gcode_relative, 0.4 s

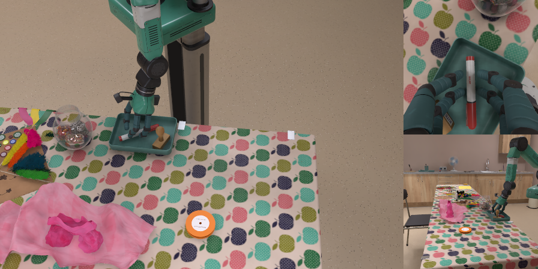R 345 326 30, 38 0 -92, -25 -96 -10, 23, tips 18 -19 147, 18 19 147, -18 19 147, -18 -20 147. Camera 723 1180 1099, -39 -51 -77, -79 61 -1

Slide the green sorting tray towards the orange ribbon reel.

G91 G1 X10.3 Y27.4 Z20.0 A7.5 B2.7 C-10.2 S17.4
M100 (thumb) 0.0 3.4 -0.9
M100 (index) 0.0 -4.6 -1.5
M100 (middle) 0.0 -4.8 -1.6
M100 (ring) 0.0 4.3 -1.6
